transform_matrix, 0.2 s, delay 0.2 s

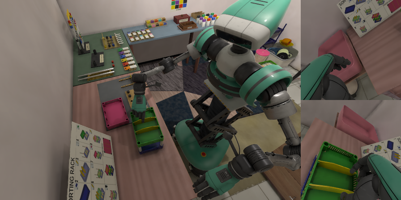R 560 -6 188, 2 3 -100, 37 93 4, 30, tips 15 17 125, 15 81 126, 6 44 74, -10 40 66, -22 39 60. L 426 418 236, 0 -1 -100, -100 1 0, 96, tips 15 12 123, 21 -106 124, 4 -106 125, -13 -107 122, -28 -104 102. Base. Camera 668 486 907, -20 -62 -76, -94 35 -4
right matrix: -0.928 0.373 0.021 0.560 0.374 0.927 0.034 -0.006 -0.007 0.040 -0.999 0.188; gripper: 0.030; thumb: 0.015 0.017 0.125; index: 0.015 0.081 0.126; middle: 0.006 0.044 0.074; ring: -0.010 0.040 0.066; little: -0.022 0.039 0.060
left matrix: -0.006 -1.000 -0.004 0.426 -1.000 0.007 -0.007 0.418 0.007 0.004 -1.000 0.236; gripper: 0.096; thumb: 0.015 0.012 0.123; index: 0.021 -0.106 0.124; middle: 0.004 -0.106 0.125; ring: -0.013 -0.107 0.122; little: -0.028 -0.104 0.102
base: 0.000 0.000 0.000

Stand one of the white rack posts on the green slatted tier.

right matrix: -0.770 0.638 0.018 0.565 0.639 0.769 0.015 -0.070 -0.005 0.023 -1.000 0.185; gripper: 0.023; thumb: 0.015 0.022 0.124; index: 0.015 0.071 0.125; middle: 0.006 0.044 0.073; ring: -0.010 0.040 0.065; little: -0.021 0.039 0.060
left matrix: -0.006 -1.000 -0.003 0.426 -1.000 0.006 -0.007 0.418 0.007 0.003 -1.000 0.236
